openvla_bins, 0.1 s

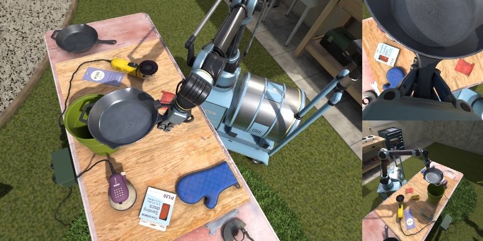R -67 22 852, -43 46 77, 9 -83 55, 5. Camera 1082, 8 -49 -87

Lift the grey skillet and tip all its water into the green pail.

128 128 128 128 128 128 1
